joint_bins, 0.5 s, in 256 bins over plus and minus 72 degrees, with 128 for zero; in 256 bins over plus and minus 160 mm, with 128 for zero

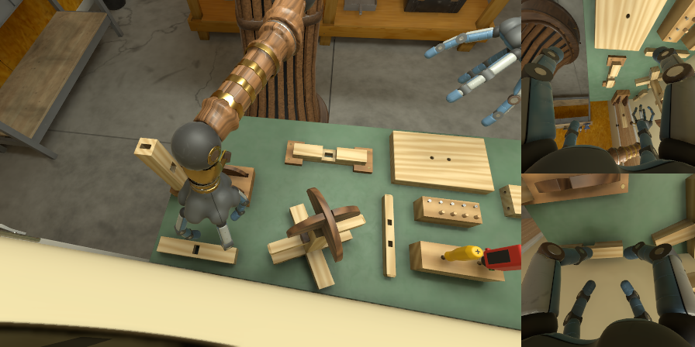R joints -45 66 85 78 -63 -74 -61, 844 -191 171, 25 -11 -96, 85 50 16, 83, tips 0 -51 179, 51 0 179, 0 51 179, -51 0 179. L joints 93 61 -86 109 -84 89 57, 534 438 269, 8 -56 -82, 76 57 -32, 195, tips 0 110 179, 110 0 179, 0 -110 179, -110 0 179. Torso joints 468. Base. Camera 990 -24 802, -41 -7 -91, 1 100 -8

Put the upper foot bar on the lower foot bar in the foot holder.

133 126 126 116 127 132 126 108 128 128 128 128 128 128 128 128 128 128 128 128 129 128 128 128 129 127 145 255 128 128 128 128 128 128 128 128 128 128 128 128 127 128 128 128
